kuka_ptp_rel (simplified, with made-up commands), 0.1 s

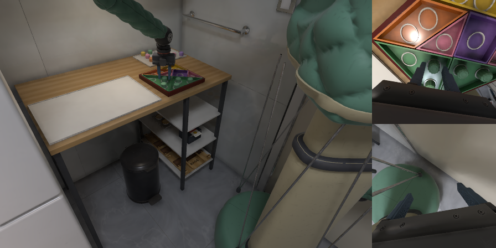R joints -50 7 -5 86 -14 -13 25, 23 -272 448, 40 -1 -92, -4 -100 -1, 110. L joints 42 86 -83 115 68 -56 31, 470 573 888, 0 -1 -100, -8 -100 1, 40. Torso joints 890. Base. Camera -589 511 1405, 79 -5 -62, -3 -100 4

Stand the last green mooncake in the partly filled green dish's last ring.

L: PTP_REL {A1 0.31, A2 0.51, A3 0.43, A4 0.59, A5 0.49, A6 -0.61, A7 -0.18}
